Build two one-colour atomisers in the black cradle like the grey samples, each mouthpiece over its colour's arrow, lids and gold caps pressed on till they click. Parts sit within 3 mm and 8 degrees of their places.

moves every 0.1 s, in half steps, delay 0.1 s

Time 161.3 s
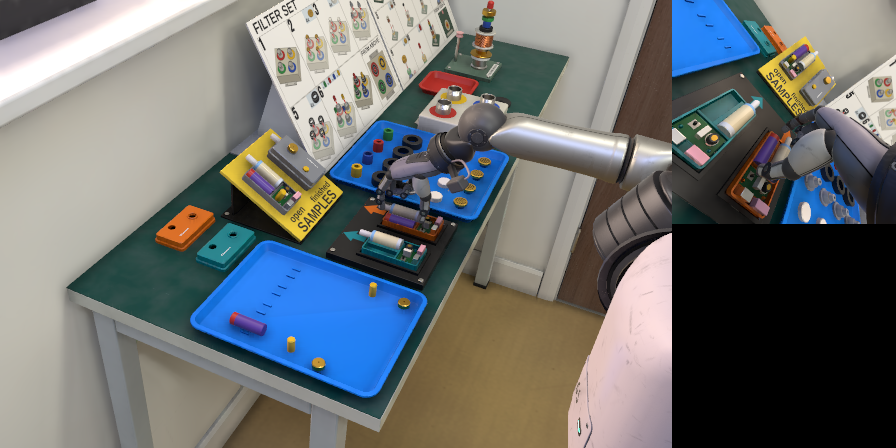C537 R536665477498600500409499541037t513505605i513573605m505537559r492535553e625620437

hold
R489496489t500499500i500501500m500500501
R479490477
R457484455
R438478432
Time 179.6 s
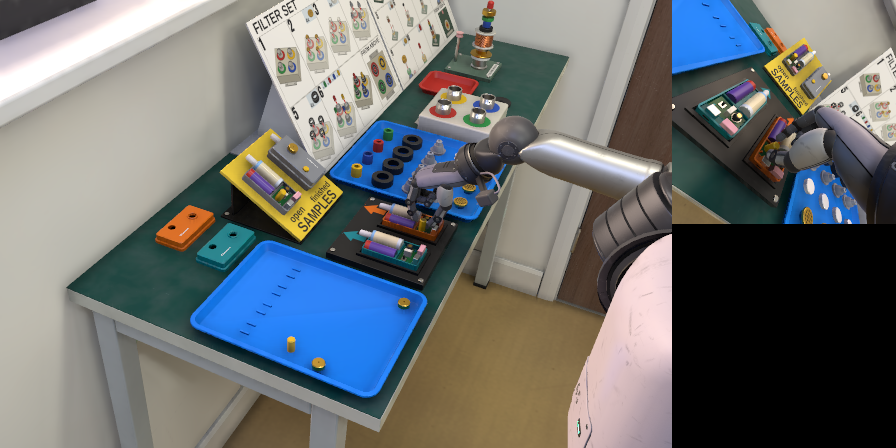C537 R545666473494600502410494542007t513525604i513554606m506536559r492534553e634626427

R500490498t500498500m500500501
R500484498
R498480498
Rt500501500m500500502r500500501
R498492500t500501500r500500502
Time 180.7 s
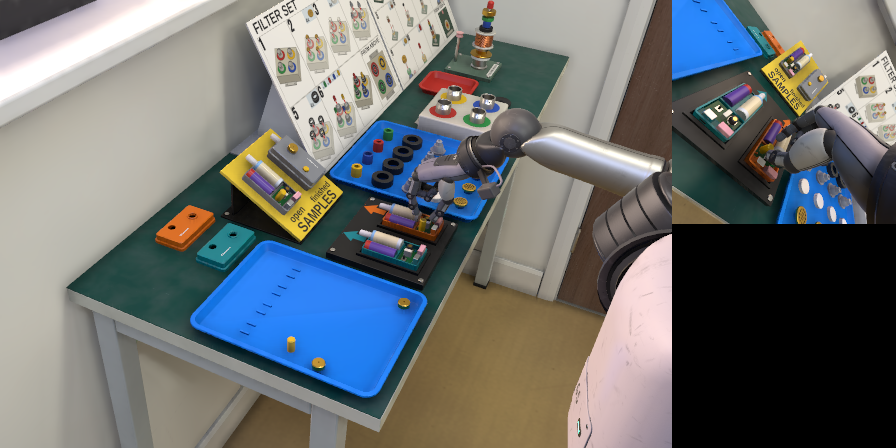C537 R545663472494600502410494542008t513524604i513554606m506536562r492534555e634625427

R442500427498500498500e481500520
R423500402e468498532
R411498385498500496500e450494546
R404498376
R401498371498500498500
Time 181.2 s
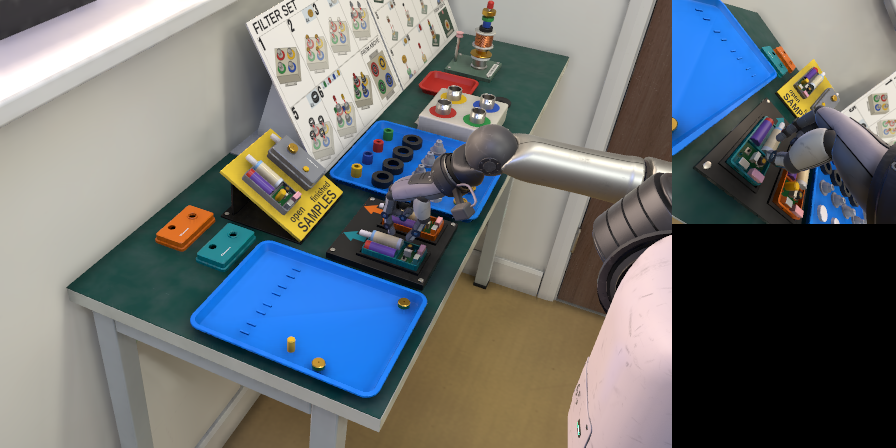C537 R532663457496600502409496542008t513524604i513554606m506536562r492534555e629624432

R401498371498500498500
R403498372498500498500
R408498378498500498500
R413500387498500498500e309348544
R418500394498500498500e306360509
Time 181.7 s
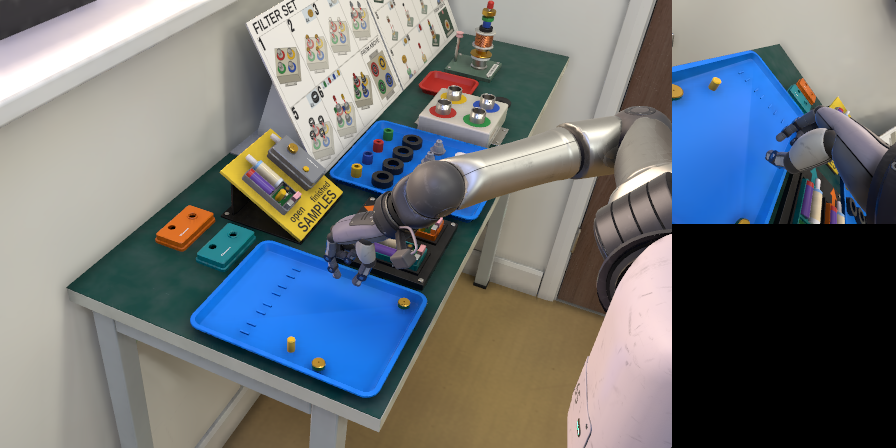C537 R511663429498600501409498542008t513524604i513554606m506536562r492534555e602609450

R424502398498500498500e321394483
R438500412
R455500436
R476500461
hold
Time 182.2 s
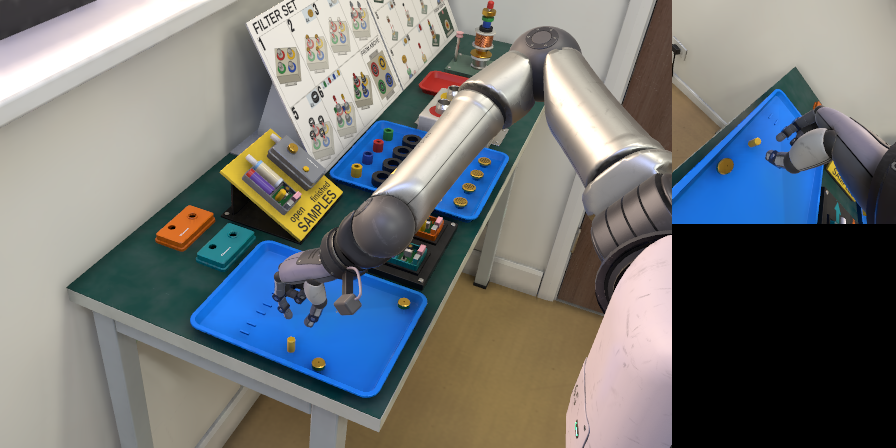C537 R496663409500600501409500542008t512524604i513554606m506536562r492534555e566586447

R497498494
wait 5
R502498498
hold
hold
hold
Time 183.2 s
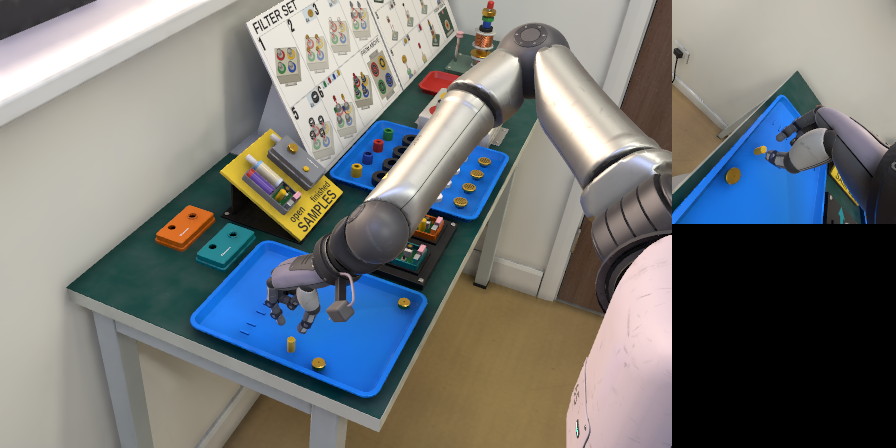C537 R495663408500600500409499542008t512524604i513554606m506536562r492534555e565586447

R502520498
R502538498
R502542498
R500534498
hold
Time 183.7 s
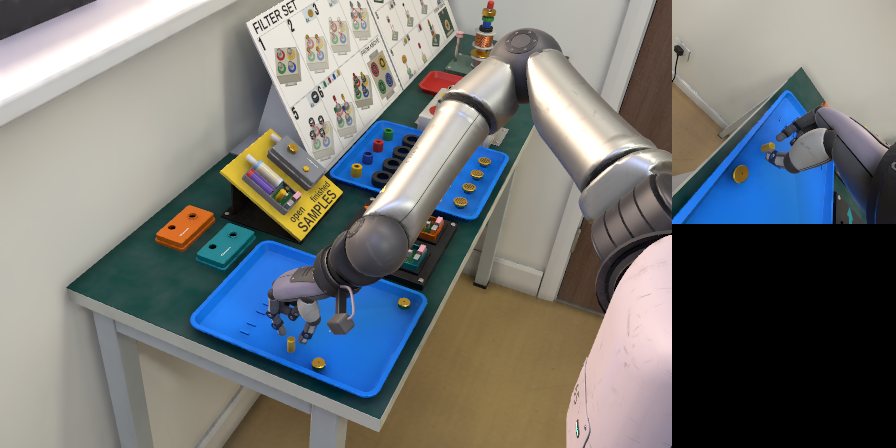C537 R496669408500600500409500542008t512524604i513554606m506536562r492534555e562588447

R500508498
hold
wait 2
Rt500505500i500495500
hold
Ri500494500
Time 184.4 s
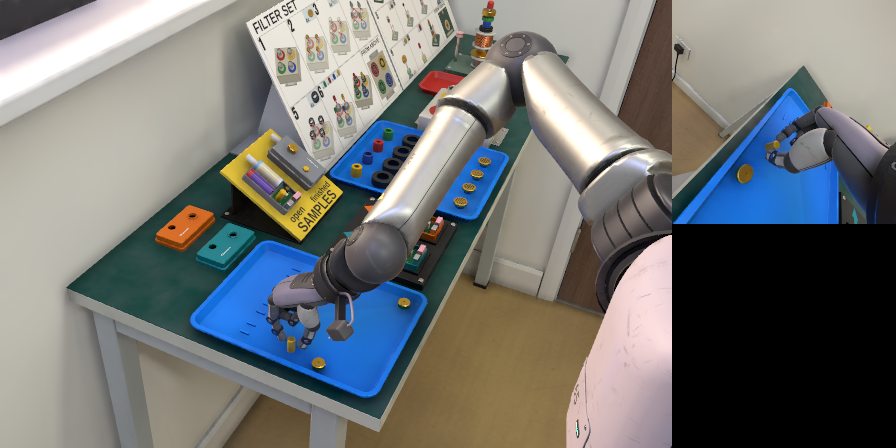C537 R496670408500600500409500542007t513525604i513554606m506536562r492534555e562589446

Rt500504500i501494500
Rt500501499i500498499
Rt501505498i501494497m500500499r500500499
Rt501506498m500500497r500500497
Ri501494498
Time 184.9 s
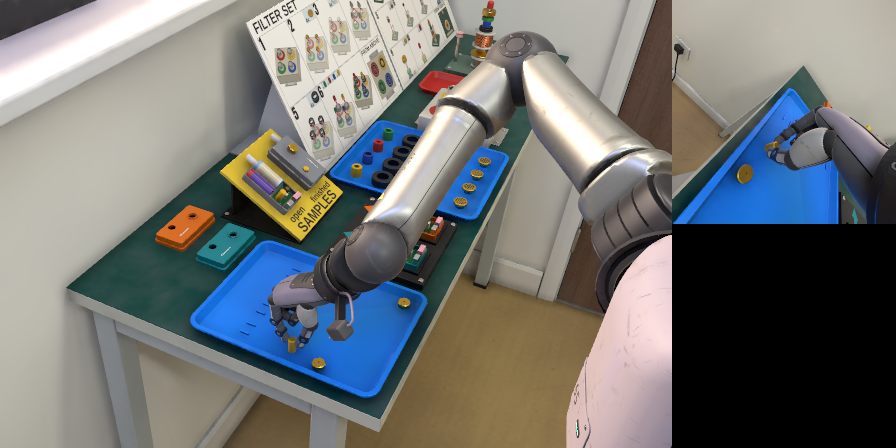C537 R496670408500600500409499542001t513528604i513549605m506536562r492534555e562589446

Ri501495499m500500497
Rm500500497r500500498
Rr500500498
hold
R500496498m500501498r500501499
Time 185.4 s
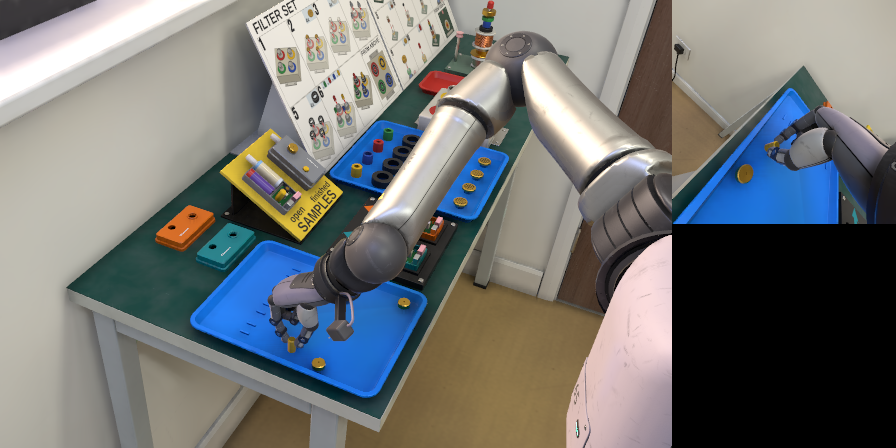C537 R496670408500600500409500542001t513529604i514549605m506536557r492534551e562589446

R500486498
R502470500
R511444511
R525424527
R550426554
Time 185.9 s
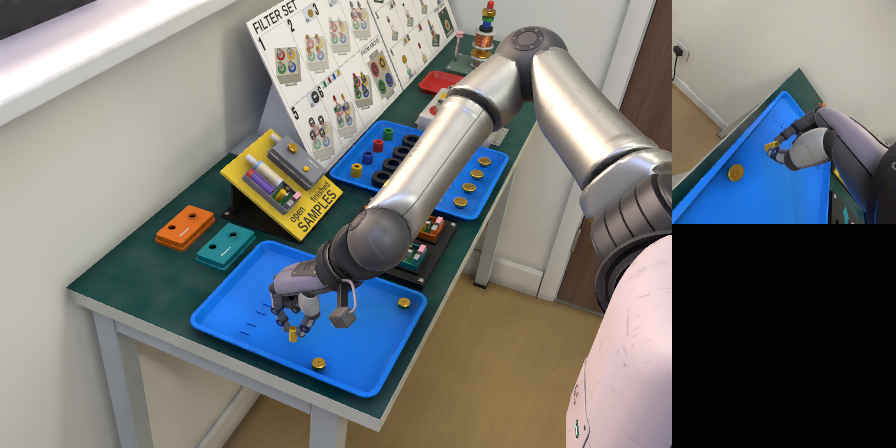C537 R497663410500600500409499542001t513529604i514549606m506537556r492535550e569587448

R571442579
R586468593
R591486596e686670476
R597502602502498498500e672664442
R607512616
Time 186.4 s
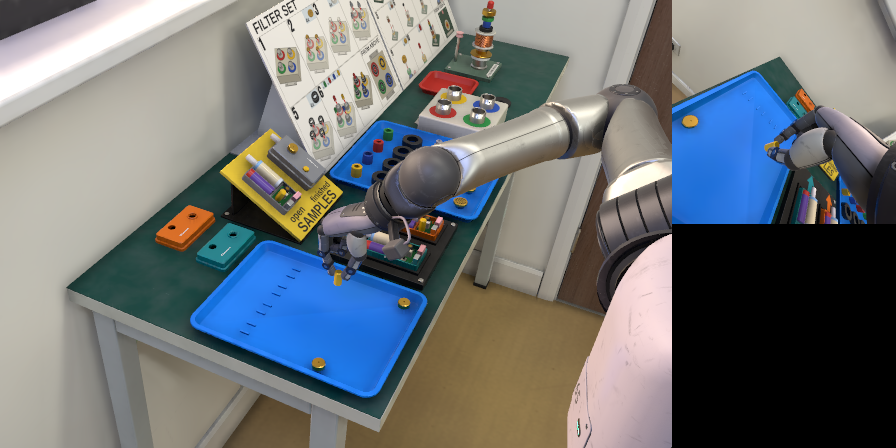C537 R512655427499600499409499542001t513529604i514549606m506537556r492535550e599606450

R609524620
R605538615504502498500
R586540593
R560532568
R534520538
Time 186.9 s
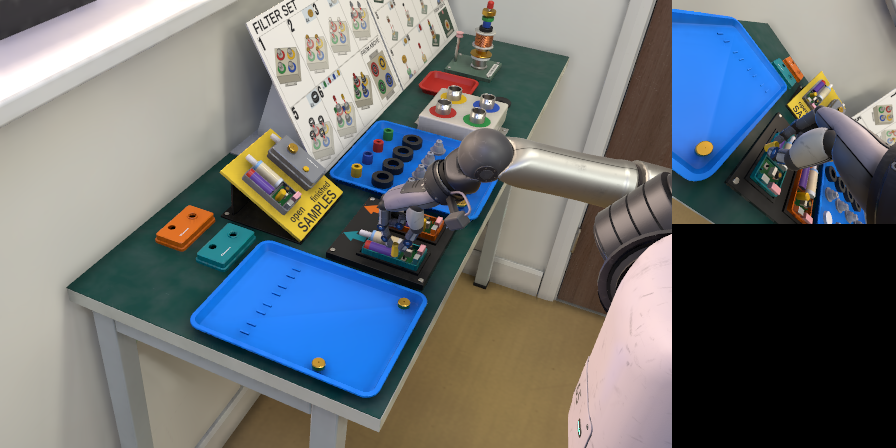C537 R533661450499600501409499542001t513529604i514549606m506537556r492535550e627627433

R514510518
hold
hold
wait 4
R496498498
hold
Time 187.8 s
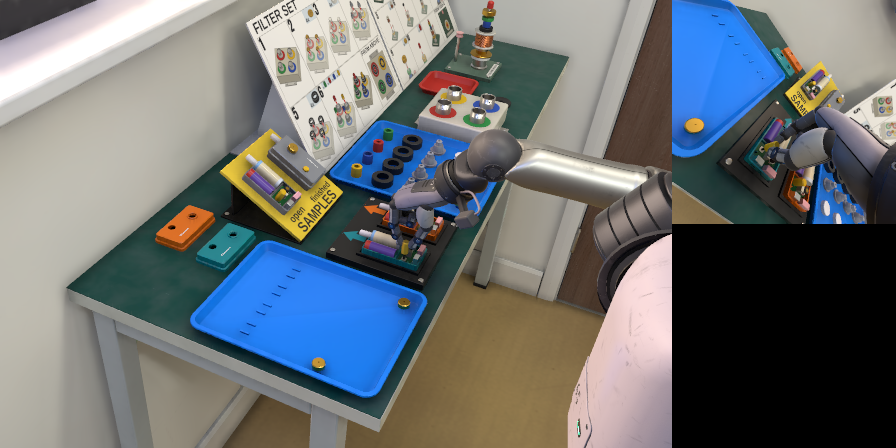C537 R536663454500600502409499542001t513529604i514549606m506537556r492535550e630627429

hold
hold
R498504498502500500500
R500510498
R500512498
R500512498
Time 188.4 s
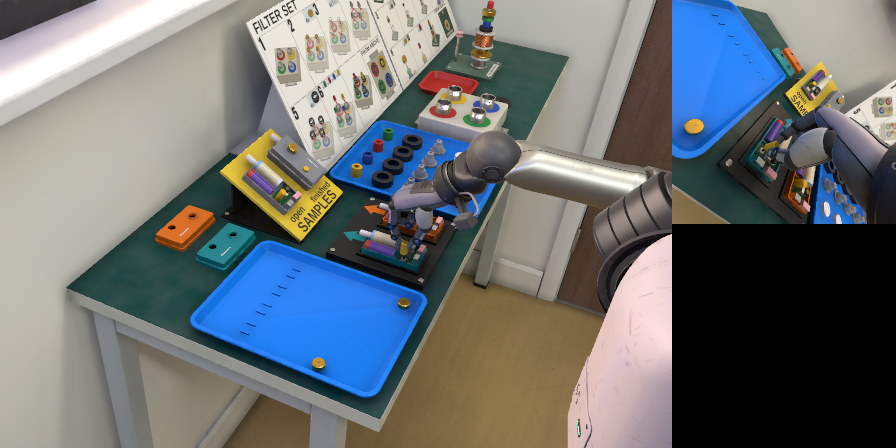C537 R536664454499600503409498542001t513529604i514549606m506537556r492535550e630628429

R498510500
R498508500
hold
hold
hold
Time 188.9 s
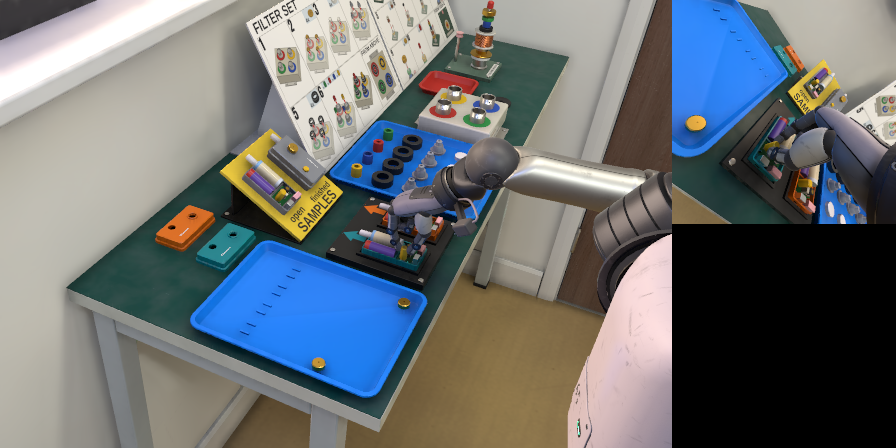C537 R536666454499600503409498542001t513529604i514549606m506537556r492535550e630628429

Rt501504499i500496499
Rt500501500i500499500
Rt500499500i500501500
Rt500498500i500502500
Rt500497500i500503500
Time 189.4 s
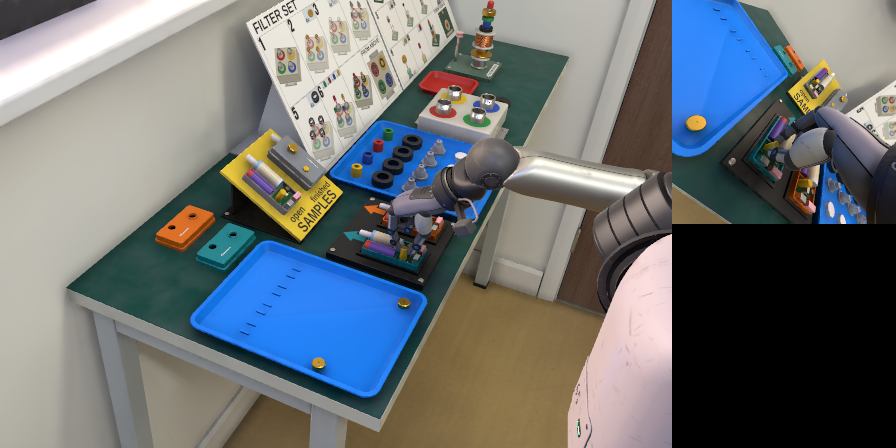C537 R536666454499600503409498542003t513528604i513550606m506537556r492535550e630628429

Rt500497500i500503500
Rt500498500i500503500m500500502r500500501
Rr500499503
Ri499502500m500501503r500499504
Rm500500502r500499504
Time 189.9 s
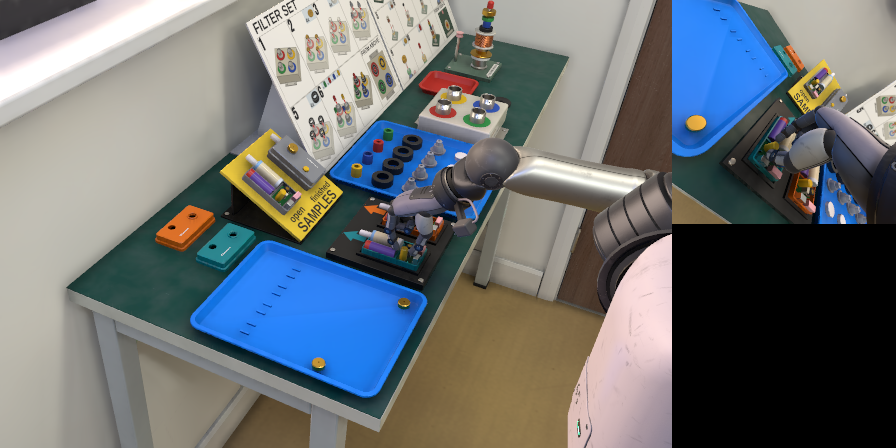C537 R536666454499600503409498542008t513525604i513554606m506537558r492534553e630628429

Rt500499500
R498494498m499500502
R498488498
R498482498e496506500
R500478498m500500501e496504500
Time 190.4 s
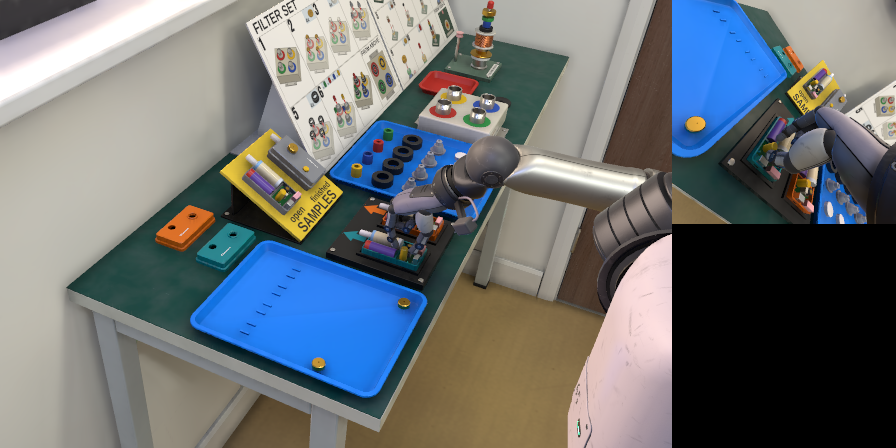C537 R536664454500600503409498542009t513524604i513555606m505538560r492534555e630628429

R500482498
hold
Rm500499501
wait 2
Rt500499500i500501500m500500501
Rt500492502i500510501m500501510
Rt500480502i502521501m499509527
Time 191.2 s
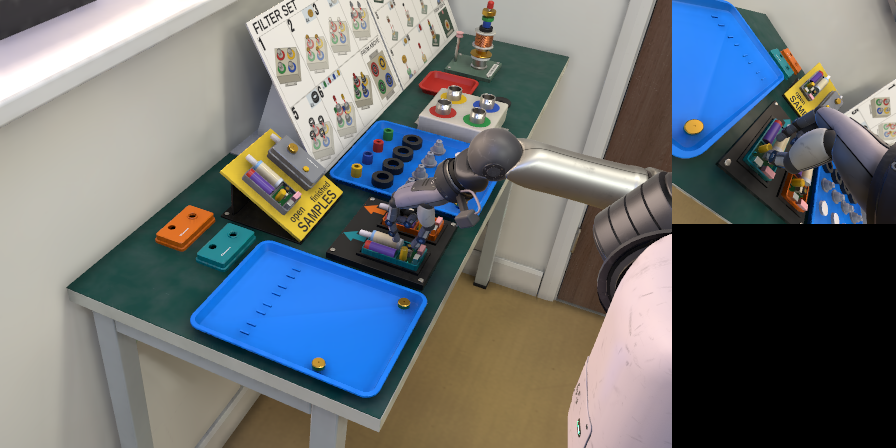C537 R536662454499600503409498542009t513524604i513555606m505537562r492534555e630628429

Rt500471500i505529500m499533540
Rt500473497i507525497m498549532
Rm501540515
Rm502525502
hold
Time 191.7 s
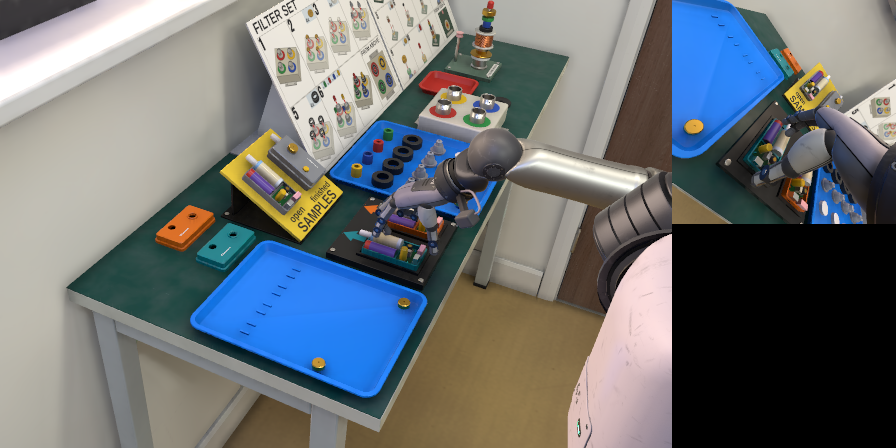C537 R536662454499600503409498542081t512492604i519588604m504582605r492534555e630628429

Rm501505500
hold
hold
R484496500t500510501i500490501m500494500
R468492502i500485501m500488500
R435486504m500488500
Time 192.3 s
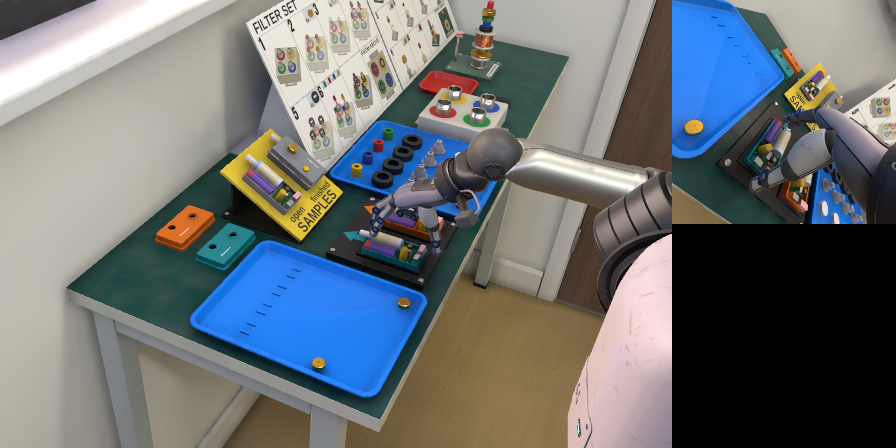C537 R535662454499600503409498542081t512492604i520587605m506588605r492534555e630628430

R407484507t500507500m500495500
R374486509498500500500m500495500
R353490513t500507501i500497501m500498500
R341494513t500502500i500499500m500497500
R339498515
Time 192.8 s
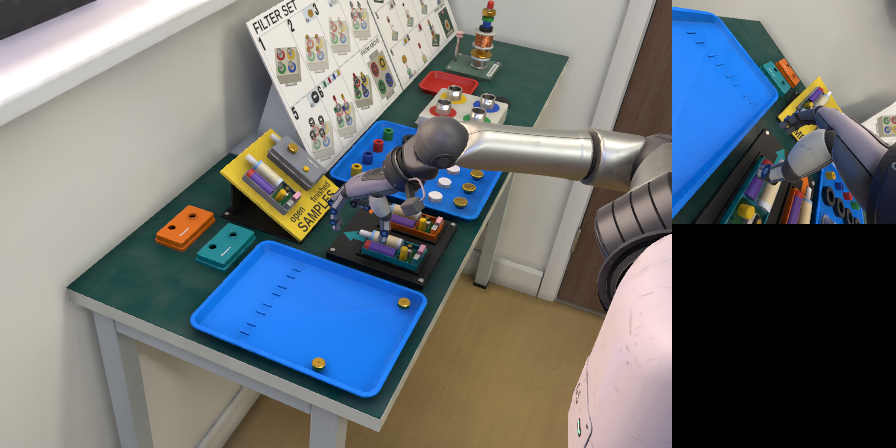C537 R511660456500600501409500542057t513505605i520573605m505575605r492534555e604610449

R339504515500502502500t500499500i500501500
R341512515
R350520510
R366524506
R399522502500498504500
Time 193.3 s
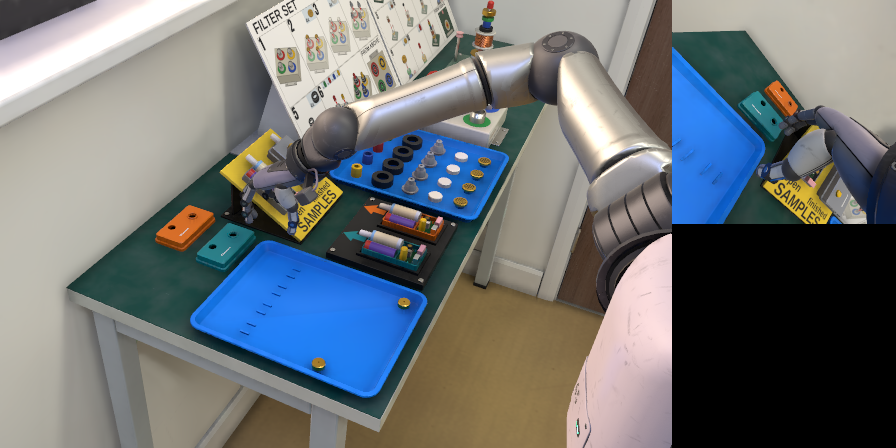C537 R478662460501600501410500543057t513504605i520574605m505574605r492534555e565587447

R432516500
R464508500
R484502498500500502500
hold
hold
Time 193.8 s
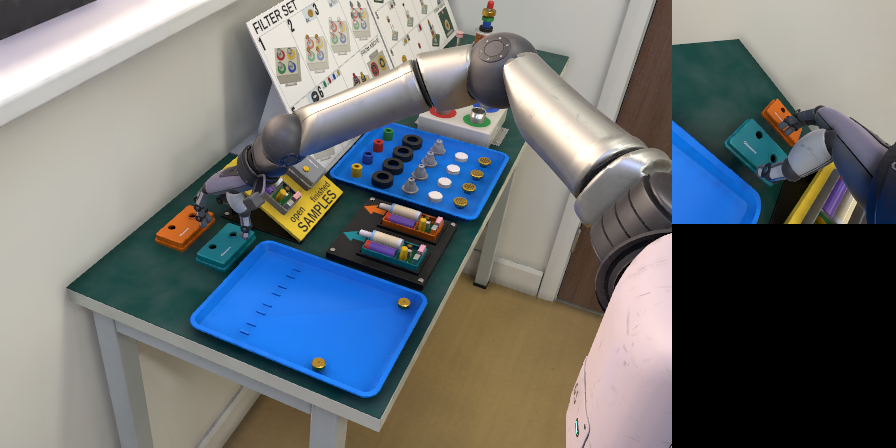C537 R466665460499600501409499542057t513504605i520574606m505574605r492534555e555588444

hold
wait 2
R504498498e507508505
Re505508505
R504498498
hold
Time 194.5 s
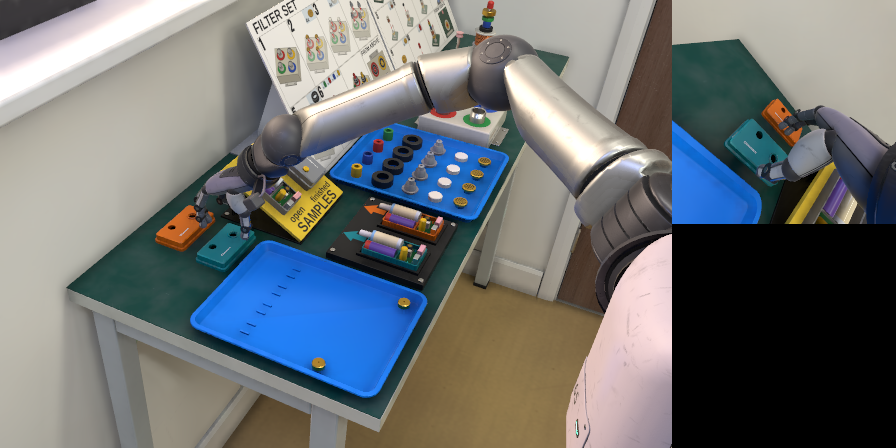C537 R467665460499600501409499542057t513504605i520574606m505574605r492534555e556589444

R502498498
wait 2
R500518498
R500536498
R500542498
R500532498
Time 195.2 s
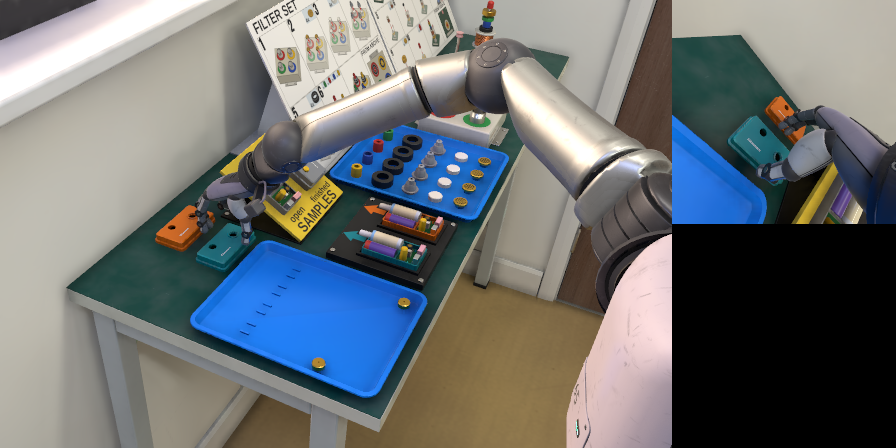C537 R467669460499600501409499542057t513504605i520574606m505574605r492534555e555590444

R500518498
hold
R502500498
hold
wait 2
Rt500505500i500496500m500495500
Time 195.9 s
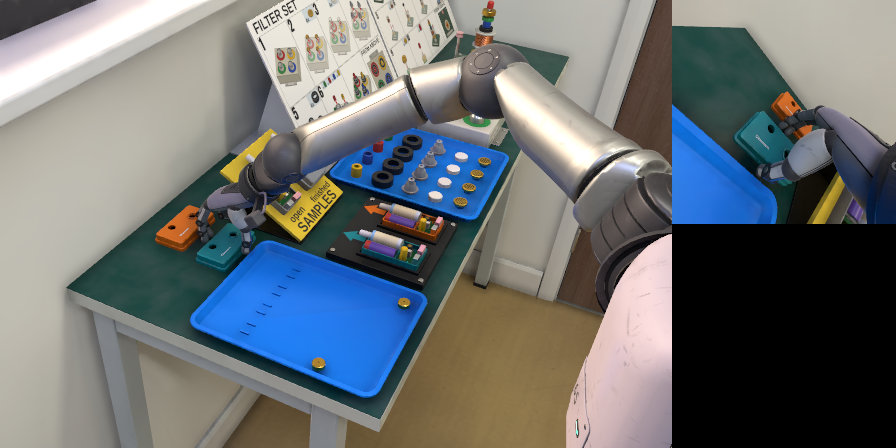C537 R467672460499600501409499542057t513504605i520574606m505574605r492534555e554592444

hold
Ri500496500m500495500
Rt500504500i500496500m500495500
Rt500504500i500495500m500495500
Rt500499500m500500499
Rt500503500i500499500m500499500
Rt500508499i500498499m500497499r500500499
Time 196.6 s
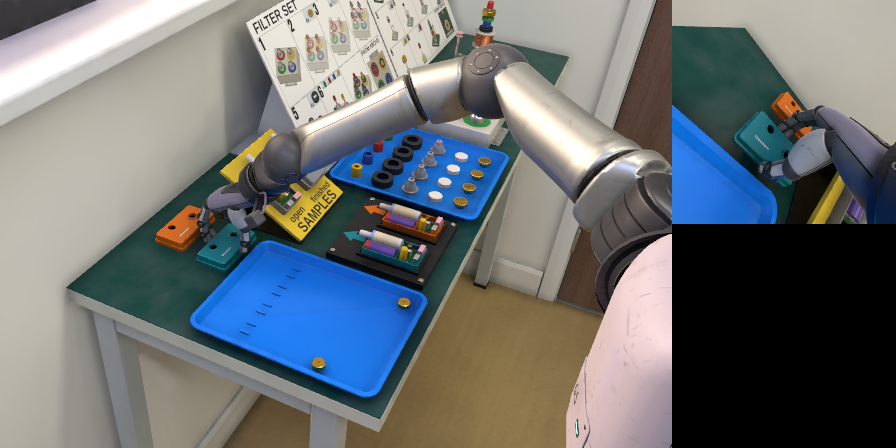C537 R467672460499600501409499542048t513507605i520568606m505568605r492534555e554592444

Rt501511499m500495499r500500497
Ri500496499
Ri500495500m500494499
Rr500500498
Rr500500498
hold
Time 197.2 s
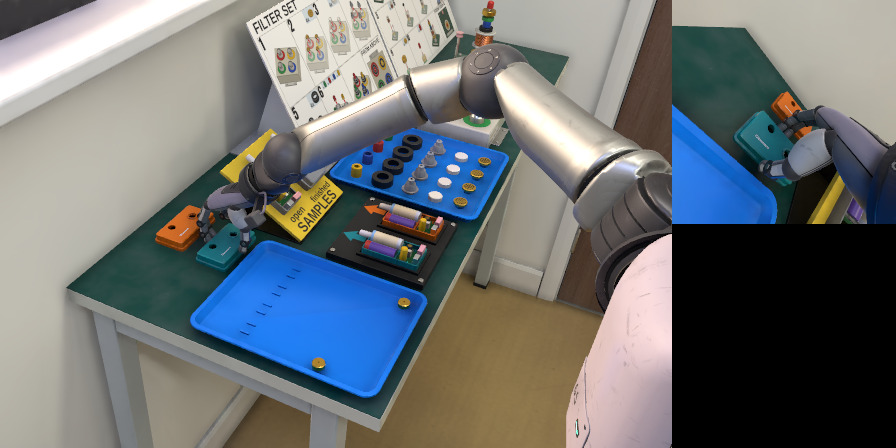C537 R467672460499600501409499542046t513509604i520568605m506568605r492534551e554592444

Rr500500498
hold
R500496498
R500486498i499496500r500501498
R502472496500498500500
R510446485500492500500
R522426468500484500500
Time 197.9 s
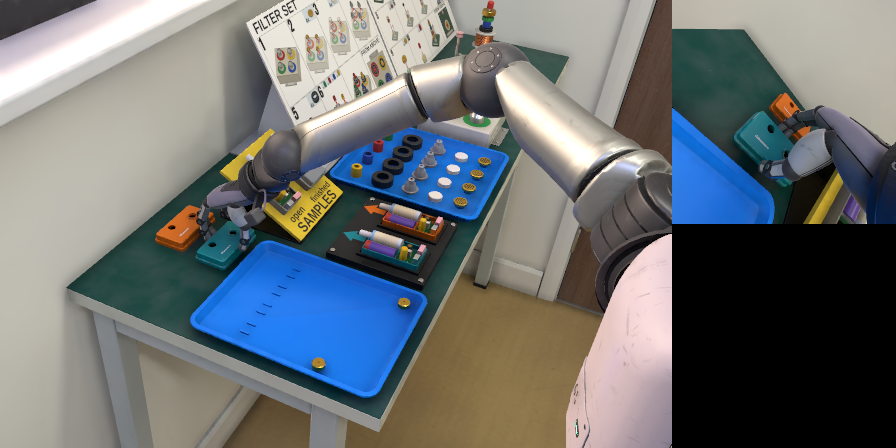C537 R467670460499600501409499542046t513509604i520568605m506568605r492535548e556590444

R541422442502468500500t500509499r499501499
R564432421502450500500e593488529
R587456410504432498500e611510531
R603476410504420498500e621540531
R612490425504414498500
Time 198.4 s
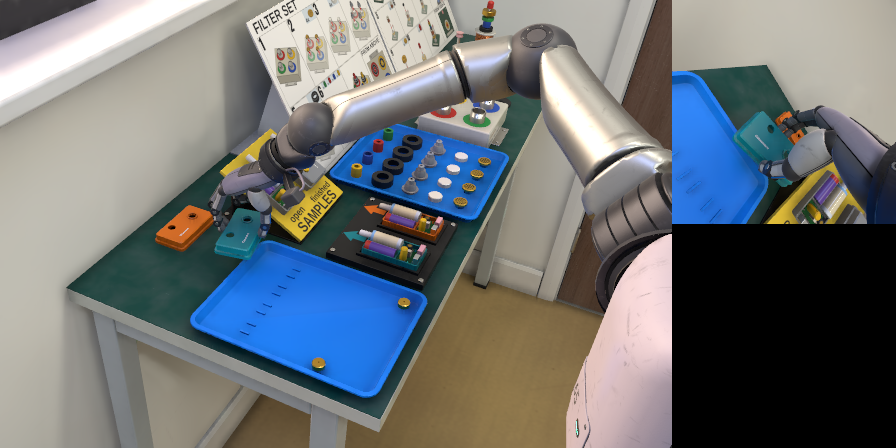C537 R477657449499600502401499517046t513509604i520568605m506568605r491536547e570587449

R618496444504410500500
R620500470502410500500
R622504494502408502500
R624508523502408502500
R626514545502410502500
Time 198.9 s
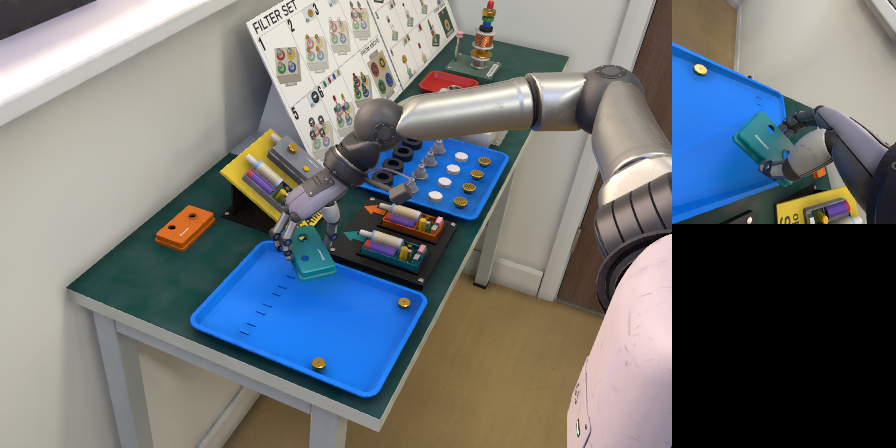C537 R504656439496600504414499448046t513509604i520568605m506568605r491536547e599606450

R617518564500416502500
R604518571500428502500
R579514564500446502500
R555510549500462502500
R529506528
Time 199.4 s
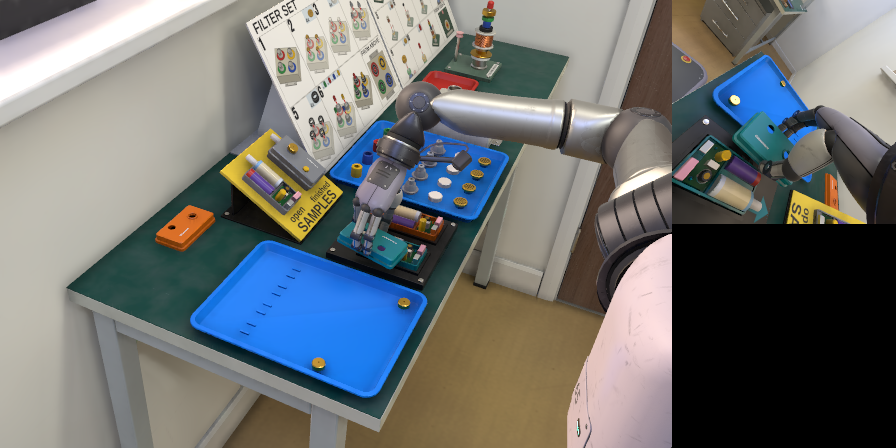C537 R524660451492600502450498413046t513509604i520568605m506568605r491536547e606613448

R513502512
R504500502
hold
R500498500500500498500
hold
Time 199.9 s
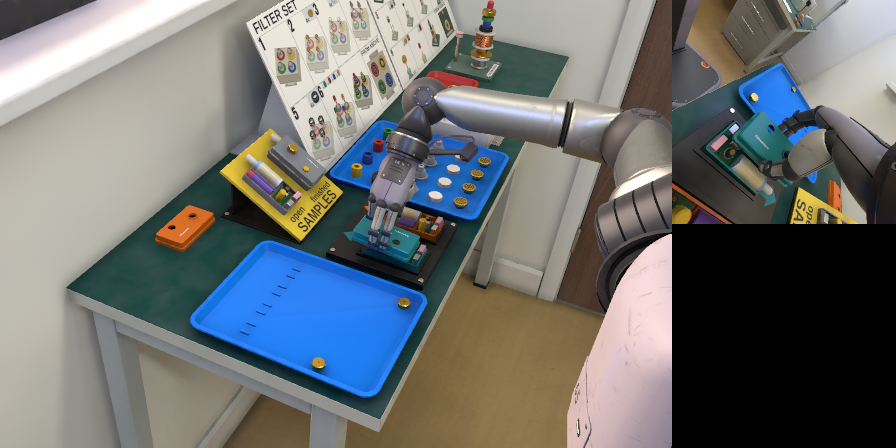C537 R528660455492600501458498409046t513509604i520568605m506568605r491536547e606613448

hold
R515502508500500500500
R528506515500500502500
R532512518
R525514513t499510500i500496500
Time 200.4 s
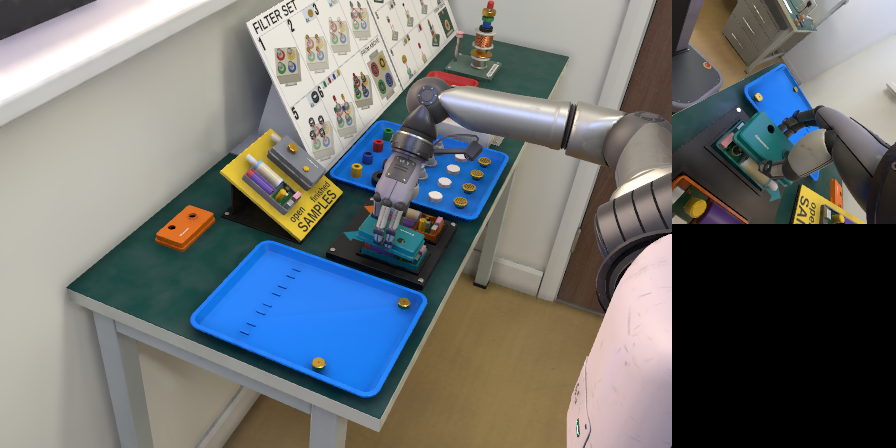C537 R532661457491600501458497409046t513509604i520568605m506568605r491536547e608615447

R513518508
R504518502
R498514500
R494508499498500498500
R492506499497500494500
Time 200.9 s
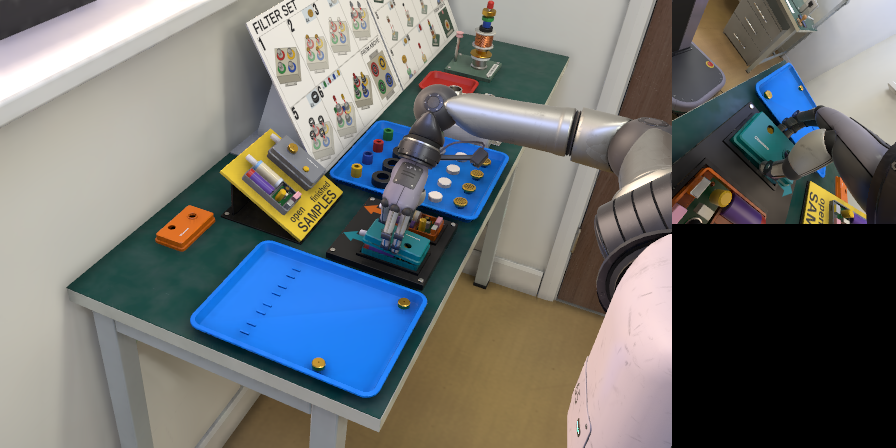C537 R533665458491600501458497409046t512509605i520568606m506568605r491536547e609615446

R494506499495500489500
R494506499495500489500
R498508498497500492500
hold
R500502498498500498500
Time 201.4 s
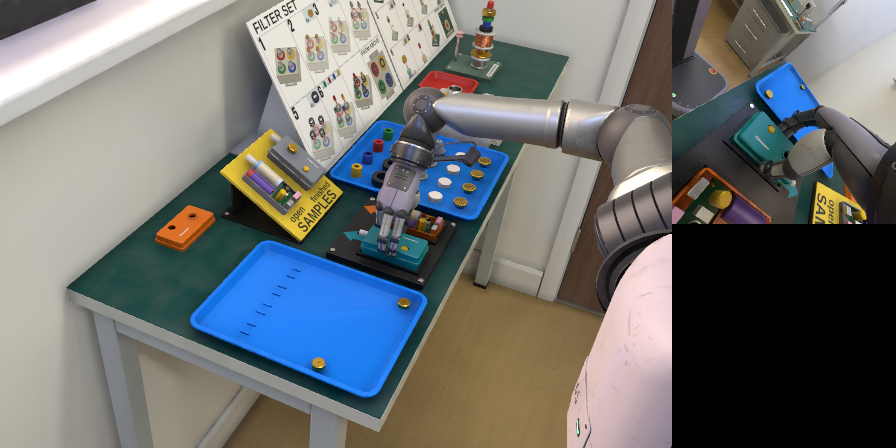C537 R532666458498600498458497409046t512509605i520568606m506568605r491536547e605612448

Rt501509499
hold
hold
hold
hold
R500506498502502500500t502516498i500493499m499492498r500500501
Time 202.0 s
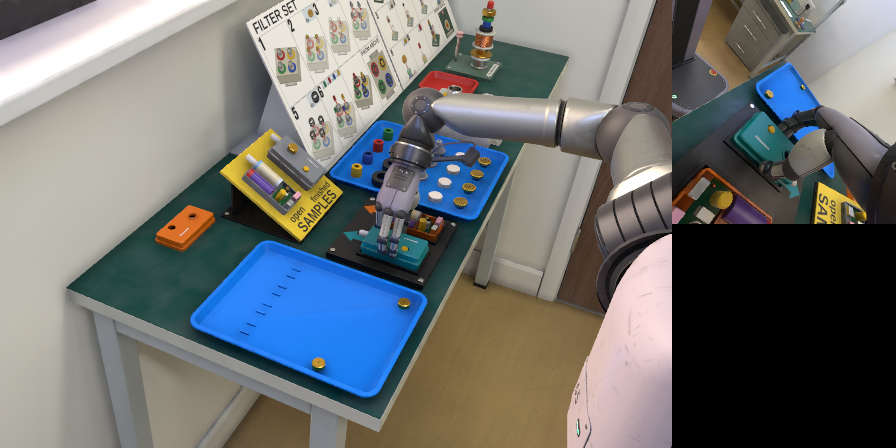C537 R532666458498600497458497409046t512509604i520568606m506568605r491536547e605611449

R500512498t503524496i499489498m499488497
R500518498502502498500
R500524498502502498500t503525495i499489498m500487497
R500530500r500500499
R502534500t502525495i499489499m500488498
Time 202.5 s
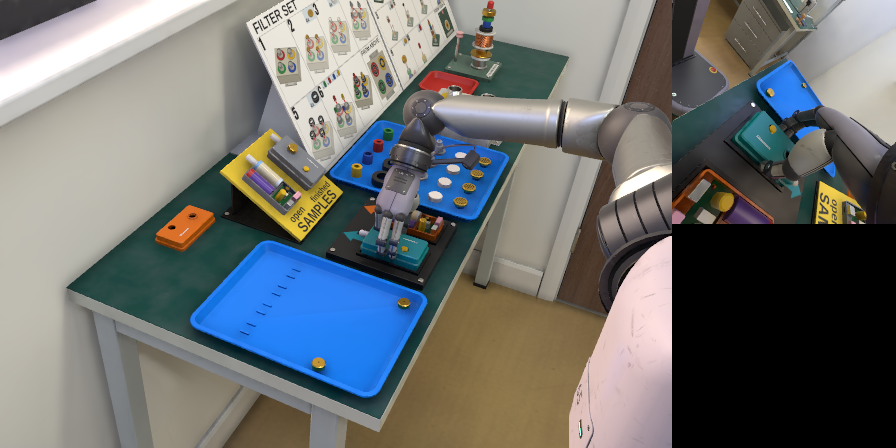C537 R532667458498600499457498410044t512509604i520566605m505567604r491536548e604611449

R502534500
R502534500
hold
R504530502
R504522502
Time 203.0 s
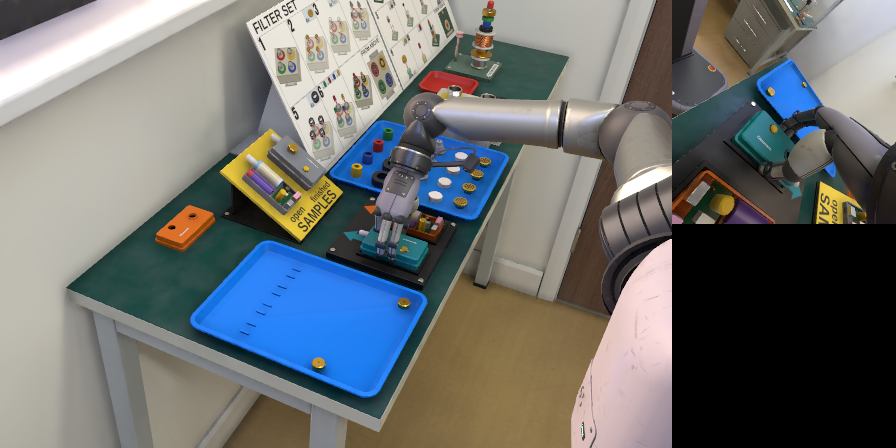C537 R532668458497600499457498410044t512508604i520565605m506565603r491536547e604611449

R504512502
R504504502
R502498500
R502494500
R502492498
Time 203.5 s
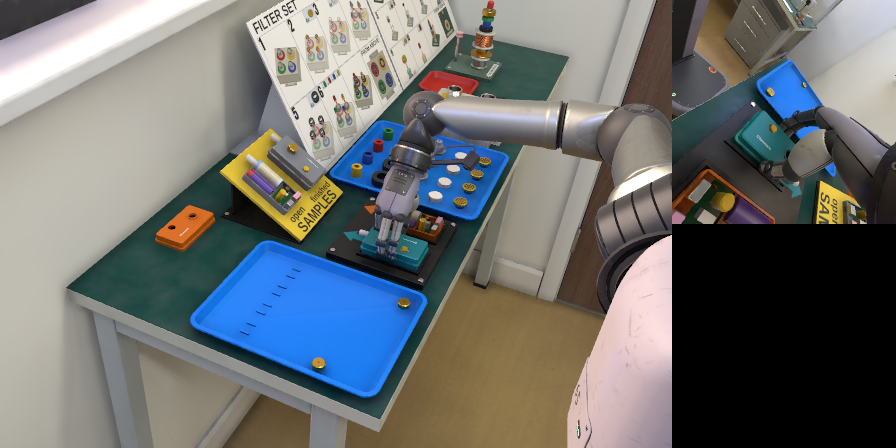C537 R532668458498600499457498410044t512510604i520567605m506567605r491536547e605612448

hold
R500494498
hold
hold
hold
R500502498
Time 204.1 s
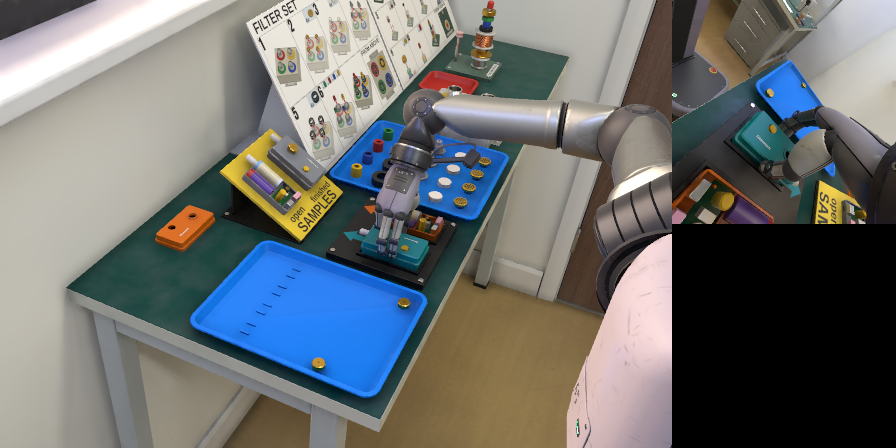C537 R533667458499600499457498410044t512510604i520567605m506567605r491536547e605612448

R500506498
R500506498
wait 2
Rt502518498i499491499m499490498
Rt501506500i500497500m500497500
Rt500499500i500501500m500501500
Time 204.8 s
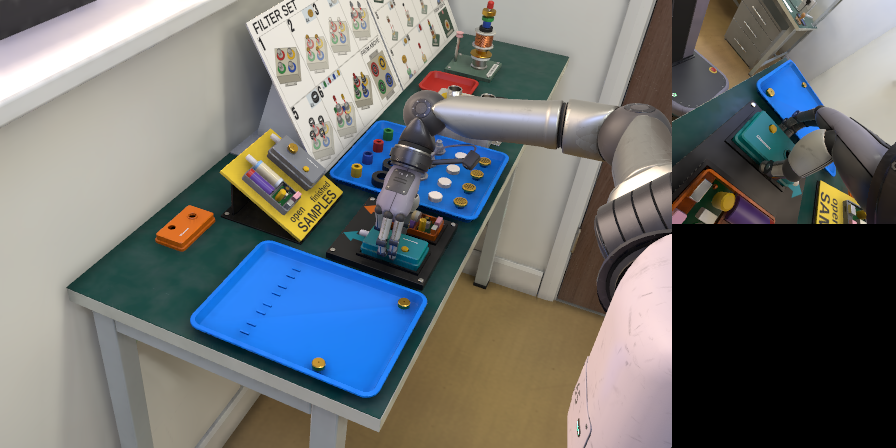C537 R533668458498600499457498410045t512509604i520567605m505567605r491536547e605611448

Rt500498500i500502500m500502500
R500502500t500498500i500504500m500504500
Rt500497500i500504500m500504500
Rt501495500i500506500m500506500r500499504
Rt501497500i500504500m500504500r501498505
Rr501498506
